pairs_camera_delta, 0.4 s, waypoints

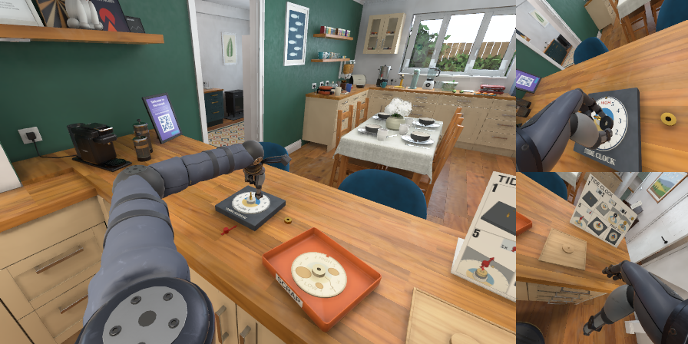R 302 264 155, 0 89 45, 87 -22 44, 96, tips 15 -12 123, 21 106 124, 4 106 125, -13 107 122, -28 104 102. L 3 74 854, 0 90 44, -8 44 -89, 13, tips 15 -26 124, 15 -64 126, 7 -44 64, -9 -41 57, -21 -41 52. Camera 549, 0 -89 -45

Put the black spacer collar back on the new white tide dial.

R: position x=+1 y=+0 z=+0 | L: position x=-30 y=-21 z=+38 rotation rx=+0.3 ry=-3.9 rz=-1.6 grip=-13 thumb thumb_x=+1 thumb_y=-10 thumb_z=-3 index index_x=+1 index_y=+10 index_z=-3 middle middle_x=+0 middle_y=-1 middle_z=-1 ring ring_x=+0 ring_y=+0 ring_z=-1 little little_x=+0 little_y=+0 little_z=+0
